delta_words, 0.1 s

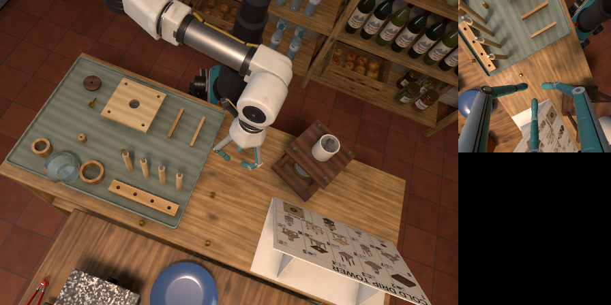R 142 814 337, 1 100 1, 98 -1 21, 35, tips 0 -24 199, 21 12 200, -21 12 199. Base. Camera 1037, 13 91 39, 99 -15 0

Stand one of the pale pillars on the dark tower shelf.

R left 74 down 16 near 14 ccw 3 tipleft 1 open 1t500500500i500500499m500500500 B500500500
